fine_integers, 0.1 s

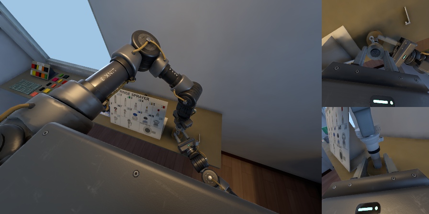R 420 6 920, 69 70 -17, 72 -70 0, 46. L 430 14 1000, 0 0 -100, -62 -78 0, 47. Camera 119 25 1605, 55 20 -81, 34 -94 0
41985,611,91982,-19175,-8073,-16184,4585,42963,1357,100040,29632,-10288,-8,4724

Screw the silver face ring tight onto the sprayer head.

41106,-251,92235,-19157,-8058,-16205,4585,42866,1342,100077,31027,-4652,-2,3747
